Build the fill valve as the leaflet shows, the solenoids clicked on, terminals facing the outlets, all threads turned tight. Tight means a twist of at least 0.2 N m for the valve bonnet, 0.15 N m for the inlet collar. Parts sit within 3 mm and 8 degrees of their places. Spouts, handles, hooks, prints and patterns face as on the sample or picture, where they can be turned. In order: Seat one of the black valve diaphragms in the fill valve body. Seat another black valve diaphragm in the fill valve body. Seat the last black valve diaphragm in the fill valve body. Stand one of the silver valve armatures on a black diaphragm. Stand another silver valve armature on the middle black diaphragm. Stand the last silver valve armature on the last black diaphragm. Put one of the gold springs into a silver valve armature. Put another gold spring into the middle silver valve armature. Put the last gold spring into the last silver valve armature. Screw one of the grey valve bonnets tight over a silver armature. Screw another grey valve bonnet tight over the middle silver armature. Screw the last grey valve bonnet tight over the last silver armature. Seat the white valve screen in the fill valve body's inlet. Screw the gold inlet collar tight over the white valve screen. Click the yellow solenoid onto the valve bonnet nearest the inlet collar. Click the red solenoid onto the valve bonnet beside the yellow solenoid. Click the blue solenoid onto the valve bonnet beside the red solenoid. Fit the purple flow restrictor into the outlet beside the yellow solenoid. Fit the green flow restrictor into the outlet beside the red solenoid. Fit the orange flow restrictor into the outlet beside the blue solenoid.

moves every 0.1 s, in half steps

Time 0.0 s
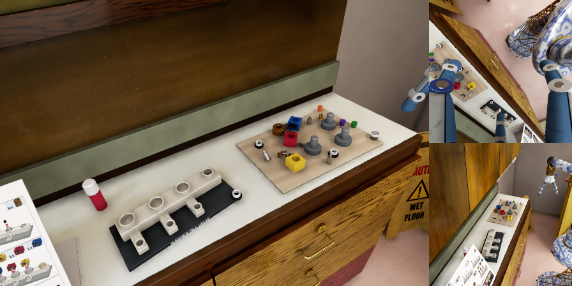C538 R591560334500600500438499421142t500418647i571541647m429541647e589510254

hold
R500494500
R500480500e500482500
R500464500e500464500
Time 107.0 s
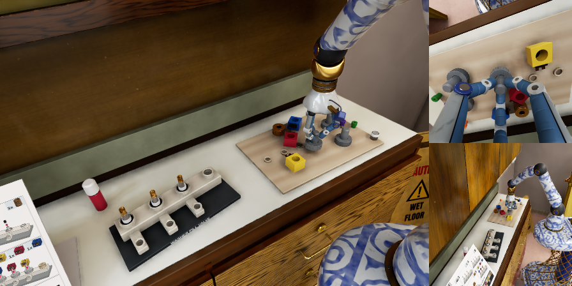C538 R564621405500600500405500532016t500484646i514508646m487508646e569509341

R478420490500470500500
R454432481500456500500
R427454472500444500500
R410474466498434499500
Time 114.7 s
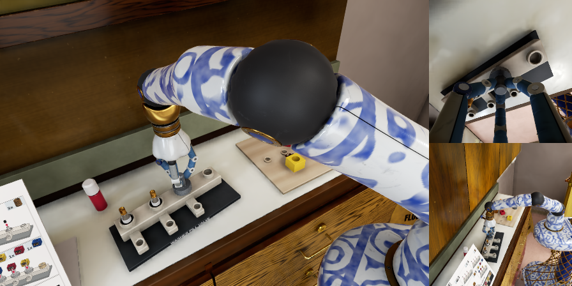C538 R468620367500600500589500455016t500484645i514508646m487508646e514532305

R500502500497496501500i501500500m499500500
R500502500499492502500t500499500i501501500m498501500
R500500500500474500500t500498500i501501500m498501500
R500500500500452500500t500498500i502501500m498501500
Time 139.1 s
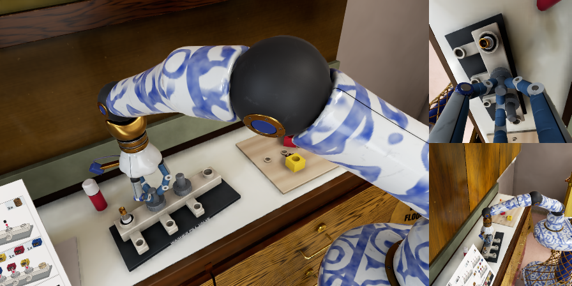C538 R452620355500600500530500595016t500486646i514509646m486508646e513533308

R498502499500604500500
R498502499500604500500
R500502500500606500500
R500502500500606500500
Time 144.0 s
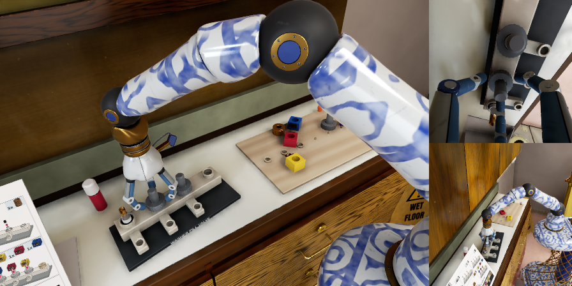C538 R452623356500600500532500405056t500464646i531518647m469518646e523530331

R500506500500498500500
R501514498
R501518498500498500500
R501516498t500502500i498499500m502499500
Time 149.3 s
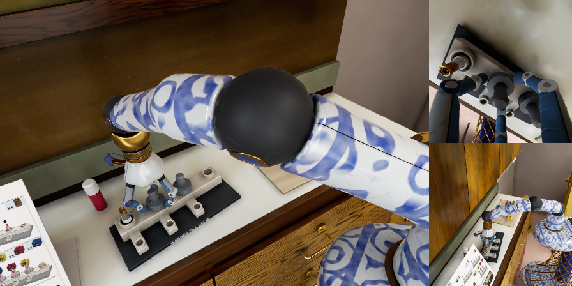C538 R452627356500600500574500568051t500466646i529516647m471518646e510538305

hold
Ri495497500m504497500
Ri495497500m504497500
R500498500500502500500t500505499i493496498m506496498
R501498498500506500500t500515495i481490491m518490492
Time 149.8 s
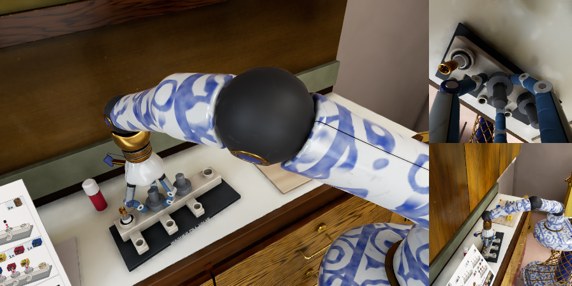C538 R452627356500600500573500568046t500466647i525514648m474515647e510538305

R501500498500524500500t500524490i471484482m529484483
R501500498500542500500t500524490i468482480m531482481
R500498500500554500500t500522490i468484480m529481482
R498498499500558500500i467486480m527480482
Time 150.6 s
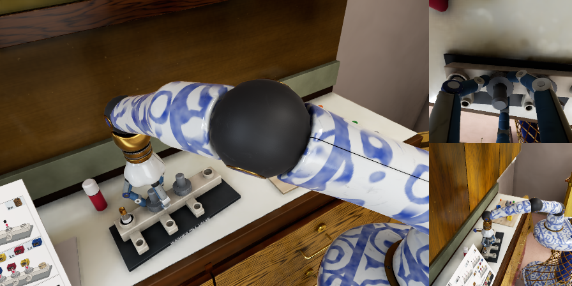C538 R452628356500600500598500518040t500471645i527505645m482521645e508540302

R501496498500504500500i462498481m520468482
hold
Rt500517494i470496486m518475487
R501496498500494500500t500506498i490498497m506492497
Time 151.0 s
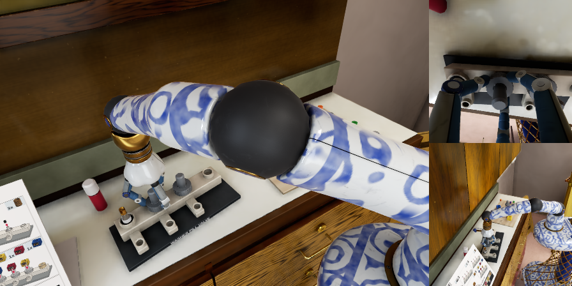C538 R452627356500600500599500517040t500471645i526505645m481521645e508541303

R501496498500488500500t500499500i501500500m499500500
R501498498500484500500t500499500i501501500m499501500
R501496498500484500500t500499500i501501500m499501500
R501484498500490500500t500498500i501501500m499501500
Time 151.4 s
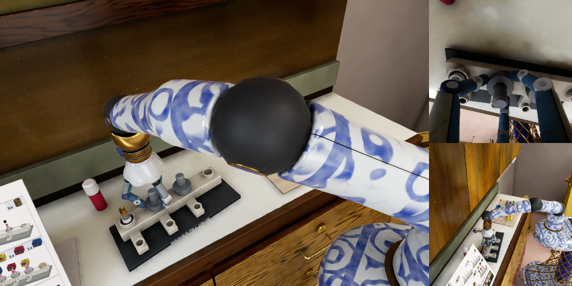C538 R452627356500600500596500529046t500469645i529507646m479523646e509540303

R500470500t500495500i503504500m494501500
R500446500t500494501i505507500m492499501
R504430501t500496501i503509500m492497501e514478497
R516430508500496500500t500500501i501507500m494496500e518472498
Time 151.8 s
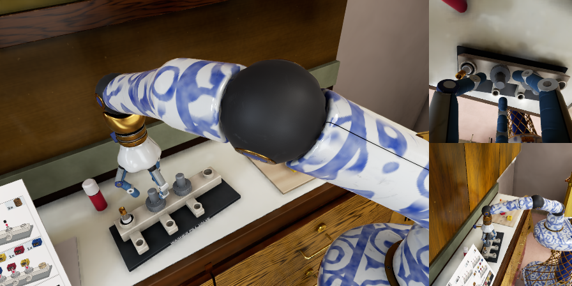C538 R453614356500600500596500530056t500463646i533515646m472521647e511536303

R533444520500492500500i494502500m500494500e522468504
R559462536500488500500t500507500i490497500m505494500
R581478548500486500500t500508500i493497500
R591490554499482497500t500508498i492496497m508495497
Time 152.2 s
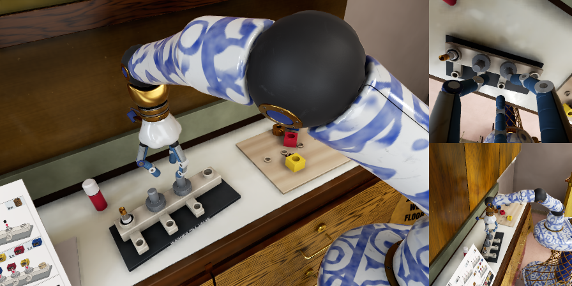C538 R464607363499600500593501537044t500469646i525514646m474515647e518527304

R593498554499478497500t500501500i499500500m501499500
R593502554501476498500t500504501i497499501m503498501
R595504555501476498500t500508498i490495497m510494497
R593504554501476498500t500501500i500500501m500500501
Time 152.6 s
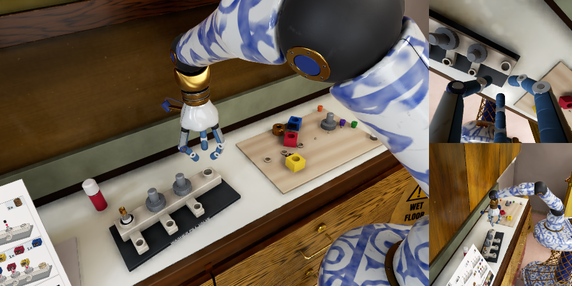C538 R488608377500600499584501555028t500477645i518511645m482511645e526519310

R592504556501472498500t500503499i496498499m504498499e528480529
R592502556500472500500t500498502i504502502m496502502e527484533
R595502555500472500500
R595504555501470498500t500499501
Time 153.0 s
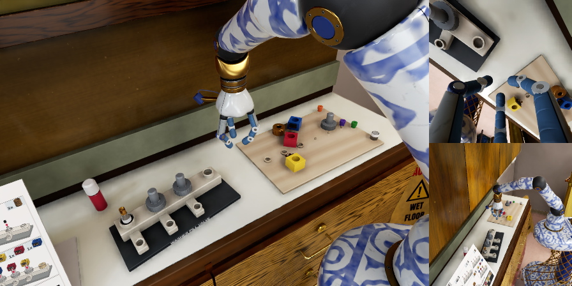C538 R508609389499600499570501572032t500475647i521512646m479512646e532515317

R593502554501468498500
R593504554501468498500
R595504555500470500500
R593502554500470500500
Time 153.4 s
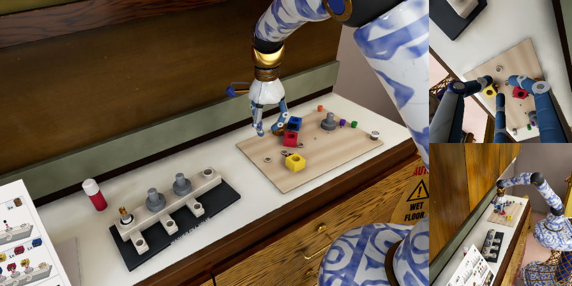C538 R529610401499600499551501586033t500475647i521512646m479512647e540513327

R593502554501470498500
R593504554501470498500
R592504556500472500500
R593504554500472500500e527514548
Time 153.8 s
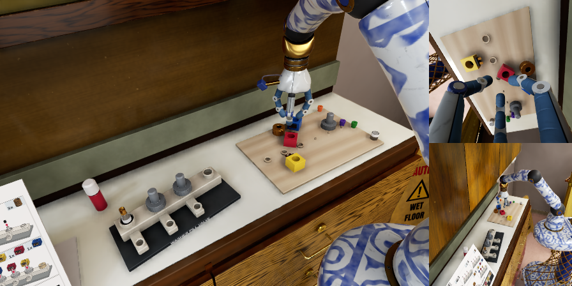C538 R549610413499600499531501595033t500475647i521512646m479512647e547515338

R593504554503474499500
R593504554503474499500
R595504555500476500500
R591510554500478500500
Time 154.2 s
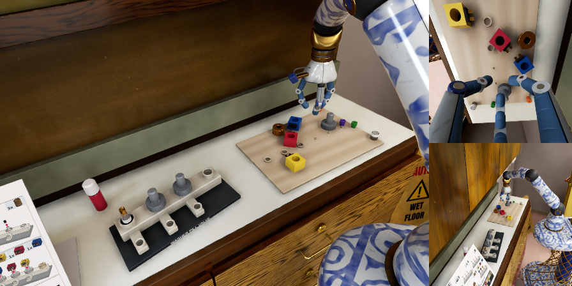C538 R570612425499600499512501599033t500475647i521512646m479512647e555519350

R588518551501480498500
R579526545501484498500
R563530537502488501500
R541530523502492501500
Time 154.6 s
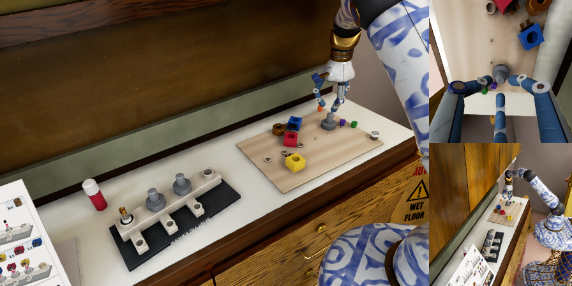C538 R585617434500600499501501600033t500475647i521512646m479512647e564527361

R518526509
R503514503503498499500
R500504500
hold
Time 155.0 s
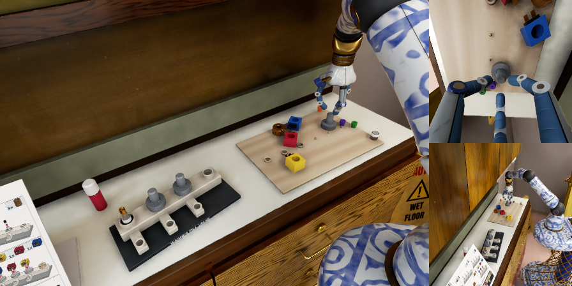C538 R587620435500600500499500600033t500475647i521512646m479512647e565528363

R500498500500500500500
hold
R500502500
R498508499
R496516499
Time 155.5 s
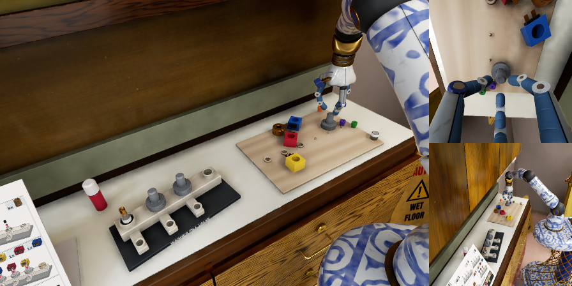C538 R587621435500600500499500600033t500475647i521512646m479512647e565529363

R496524499
R498530499
R500526500
R500518500t500503500i498499500m503499500
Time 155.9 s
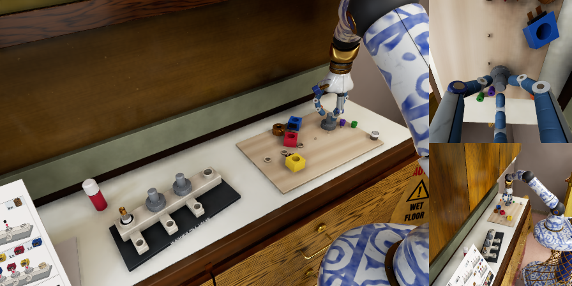C538 R586627435500600500499500600033t500475647i521512646m479512647e565531364

R500510500t500506500i496498500m505498500
Rm505497500
Rt500506500i496498500m505497500
Rt500505500i496498500m505497500
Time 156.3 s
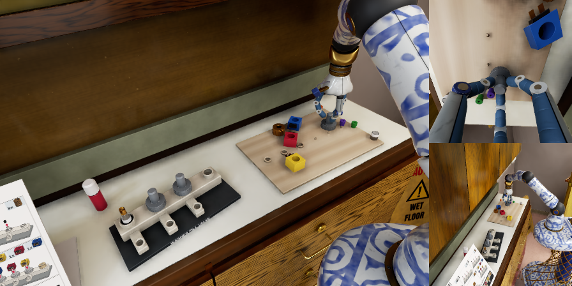C538 R586628435500600500499500600023t500481647i518510647m483510647e565531365

Rt500506500i496498500m505497500
Rt500501500i496497500m501499500
R500498500t500504498i496498498m504497497
R500486500t500507496i491495495m510494494
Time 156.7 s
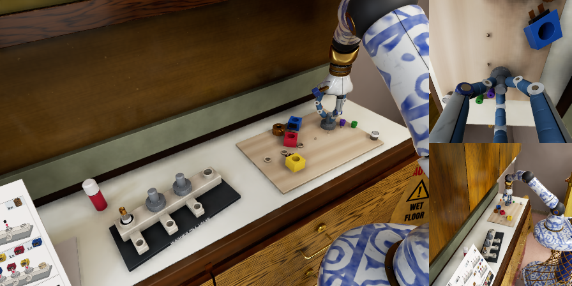C538 R586628435500600500499500600019t500483648i516509647m485509648e565531365

R500470500t500511494i489493493m514492492
R501444498500492500500t500508496i491494495m511494495e499480485
R497428497500484500500e499472478
R481444489500474500500e498472476
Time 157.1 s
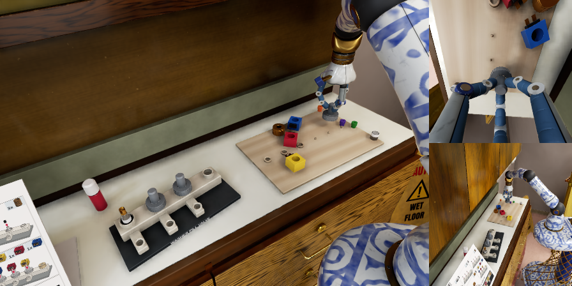C538 R586617435500600500493500600017t500485646i515509646m486508647e565527361

R461470478500464500500e491472471
R439474463500454500500e483464458
R419466452500448500500
R411458447500442500500t500509496i490494495m512494494
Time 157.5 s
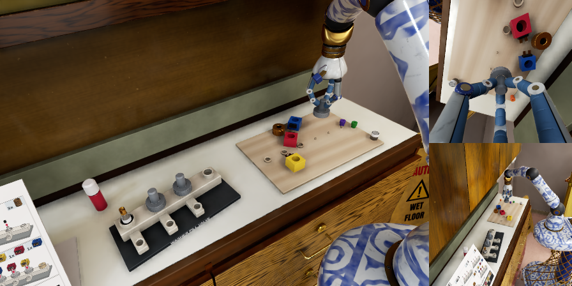C538 R573610427500600501461499592017t500485646i515509646m486508647e562518352

R411456447498436499500t500510496i489493494m513493493
R409470446498430499500t500511495i488492493m515492492
R406488443498428499500
R402498442497426501500
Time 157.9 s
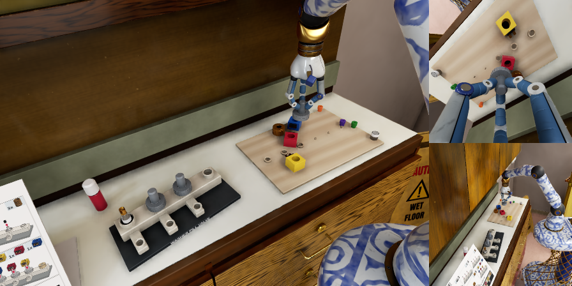C538 R553604415500600501420500560016t500485646i515509646m486508647e559510340

R404500442497424501500m514492492
R404500442500420500500
R404500442500418500500
R404498442498416499500
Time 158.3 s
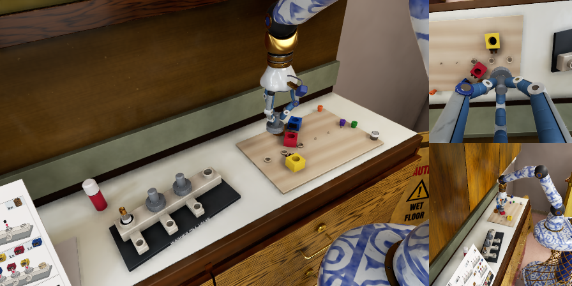C538 R532604402500600501400500503016t500485646i515509646m486508646e558507333

R404500442498416499500
R405500445499414502500
R406500443499414502500
R406500443500414500500
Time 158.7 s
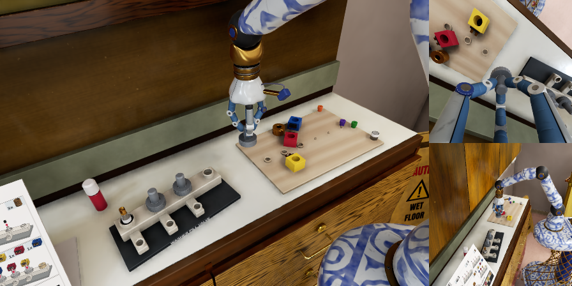C538 R514604391500600500414500448016t500485646i515509646m486508646e554507330

R404500442500416500500e469508491
R405500445499418502500e467510492
R406500443499418502500e469514497
R406500443500420500500
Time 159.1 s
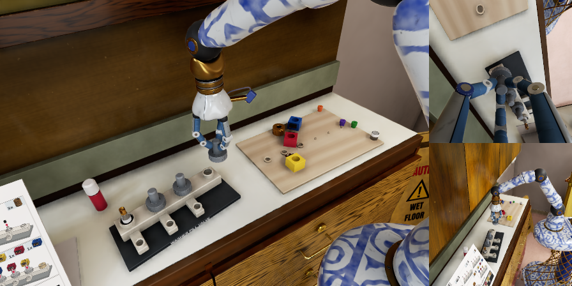C538 R493604379500600500463500407016t500485646i515509646m486508646e547510328

R406498443500422500500
R406500443499424502500
R406500443499428502500
R406500443499432502500
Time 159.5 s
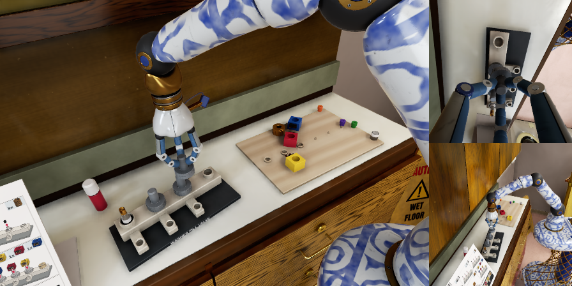C538 R469604364500600500528500404016t500485646i515509646m486508646e538516329

R408500444501438503500
R408500444501442503500
R407502446500446500500
R414504450500456500500
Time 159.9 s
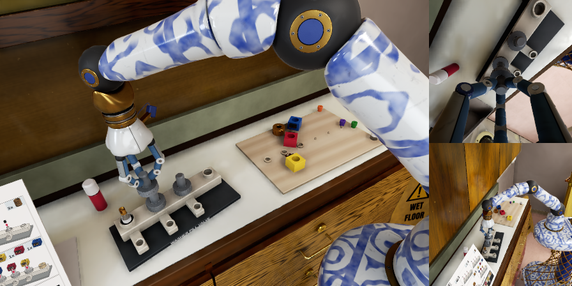C538 R449604352500600500567500426016t500485646i515509646m486508646e525527329

R425506454499464502500
R446506466501476503500
R468508482501486503500
R486504493t500509496i489494494m512493494
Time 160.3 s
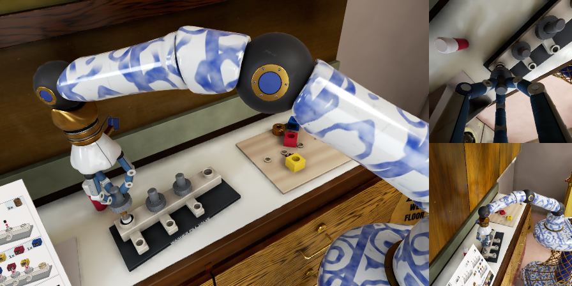C538 R436605344500600500581500441016t500485646i515508646m486508646e515537326

Rt500507497i491496496m510494495
hold
hold
R502508501i491495496
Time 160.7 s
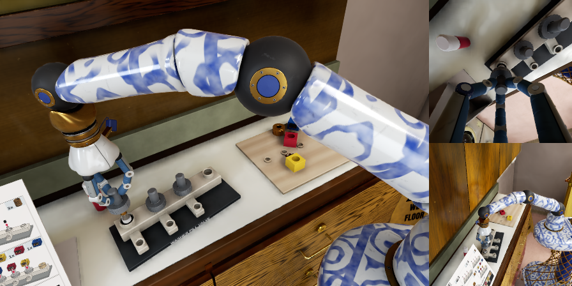C538 R436605344499600500581501441017t500485647i515509646m486508647e515538326

R502518501
R502524501
R502528501
R500526500
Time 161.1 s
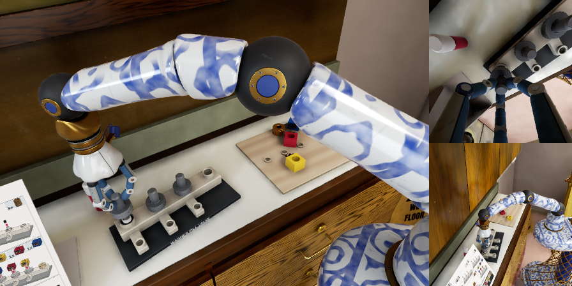C538 R436611344499600500581501441017t500485647i515509646m486508647e515538326

R500522500
R500520500
R502520501
R500520500
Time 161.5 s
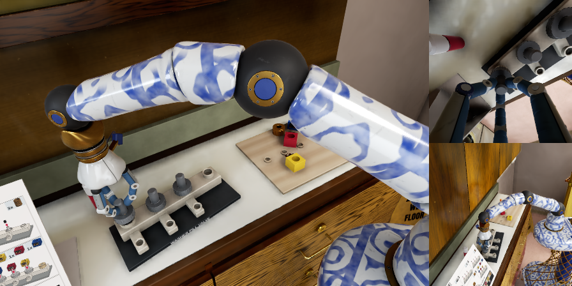C538 R436615344499600500581501441017t500485647i515509646m486508647e515539327

R500520500i491494495m510495495
R500520500
R500516500
hold
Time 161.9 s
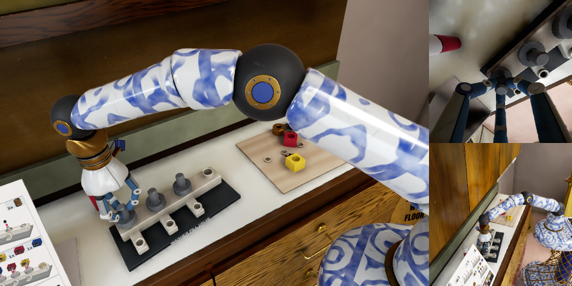C538 R436619344499600500581501441017t500485647i515509646m486508646e514540327

hold
Rt500509496i489493494m512493494
Rt500510495i488492493m513493493
R500502500499504497500t500512494i485491492m516491491
R500502500498524499500t500513493i484490491m517490490
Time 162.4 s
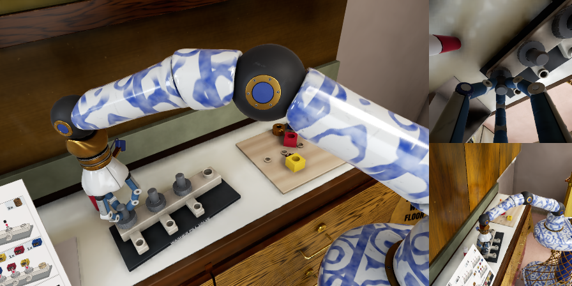C538 R436619344500600500580500440016t500485646i515508646m486508646e514541327

R500504500500548500500t500514493
R502502501500574500500i483491490
R500502500500594500500
R502502501500604500500
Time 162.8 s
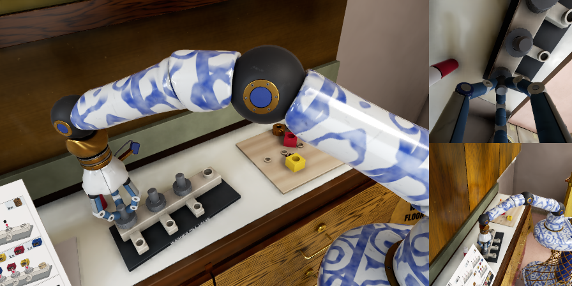C538 R436620344500600500549500413016t500485646i515508646m487509646e513540325

R502502501500606500500e493498478
R502502501498606499500
R501502498498606499500
R501502498500606500500
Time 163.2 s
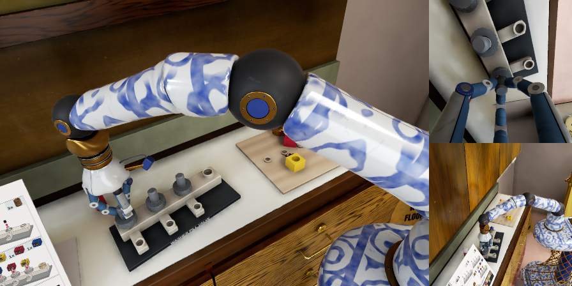C538 R436620345500600499463499407016t500485646i515508646m486508646e512540322

R503502499500606500500
R503502499500606500500
R501502498500604500500
R501502498498604499500
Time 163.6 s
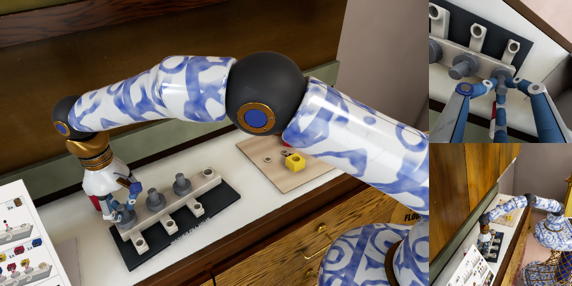C538 R437620345500600500408500462016t500485646i515508646m486508646e512539318

R501502498498606499500
R501502498500604500500
R501502498500604500500
R501502498500604500500
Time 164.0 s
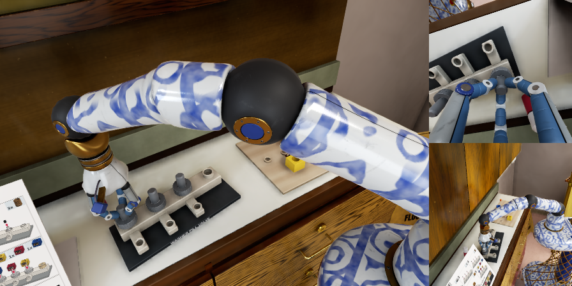C538 R437620344500600500408500539016t500485646i515508646m486509646e510540315

R501502498500604500500e492506476
R501502498499606502500
R499502497499604502500
R499502497500604500500
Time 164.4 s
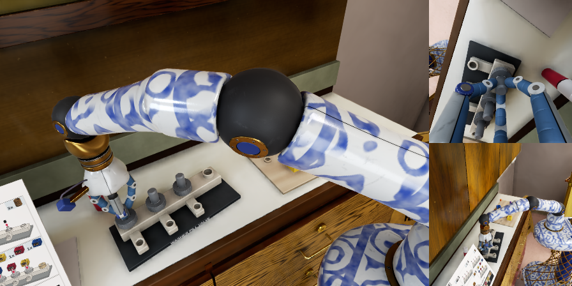C538 R437620344500600500463500593016t500485646i515509646m486509646e509541311

R499502497500604500500
R499500497500604500500
R499502497500604500500
R499502497499606502500
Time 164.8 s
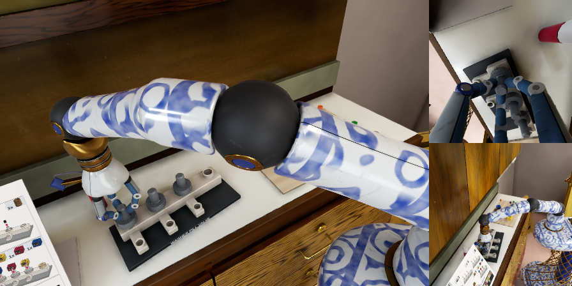C538 R436620344500600500540500591016t500486646i515509646m487509646e508543308

R499500497499604502500
R498502499500604500500
R498502499500604500500t500513494i482492491m516488490
R500500500500604500500
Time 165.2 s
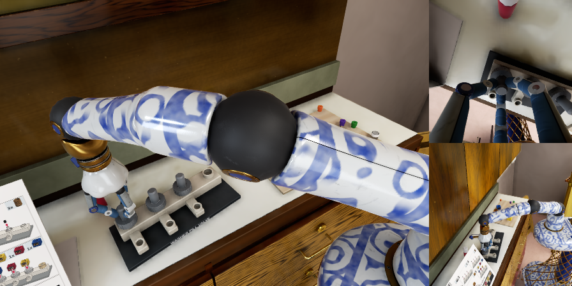C538 R436620344500600500590500544016t500486646i515509646m487509646e507545305

R500502500500600500500e493512485
R501502498500582500500
R501502498500562500500
R501502498500534500500
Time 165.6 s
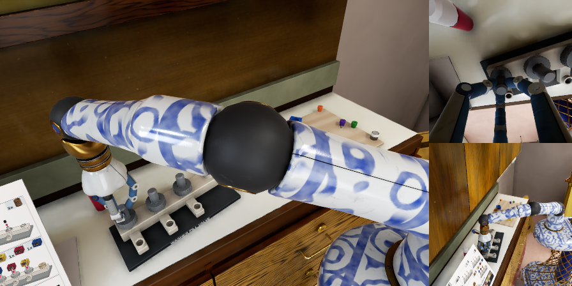C538 R436620344500600500596500473016t500485646i515509646m486508646e505547303

R501500498500512500500t500513493m517490490
hold
hold
R501502498500496500500t500510495i486494493m513492493
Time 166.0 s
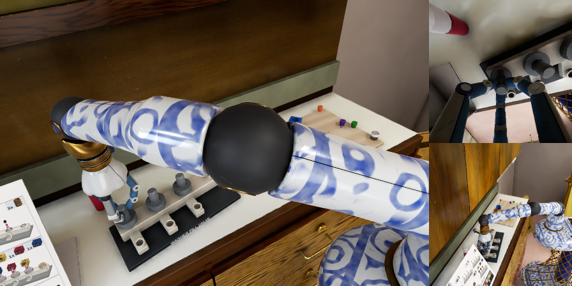C538 R436620344500600500595500468016t500485646i515509646m487508646e505547303

Rt500504499i495498498m504497498
R501500498498496499500t500499500i501500500m499500500
R501502498498492499500t500499500i501501500m499501500
R501502498500472500500t500498500i501501500m498501500
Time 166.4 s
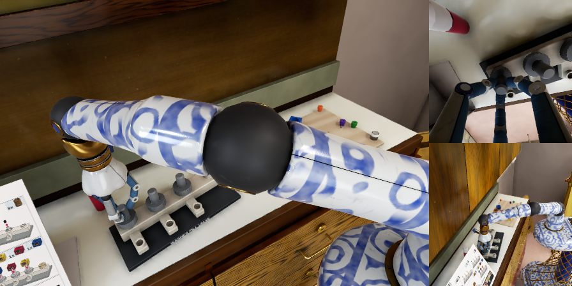C538 R436620344500600499596500471019t500483647i517509646m485508646e505547303

R500502500500446500500t500498500i502501500m498501500
R500502500500420500500t500494500i505503500m495503500
R500504500500400500500t500488499i511506500m490506500
R501502503500394500500t500484500i515509500m486508500
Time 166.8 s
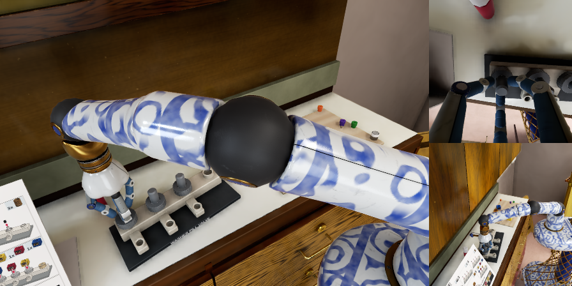C538 R436621344500600499599500517027t500479647i520511646m482510646e506545305

R501502503500392500500t500487500i511506500m488507500
R502502501500392500500i505503500e504494508
R500504500500390500500
R500504500500390500500
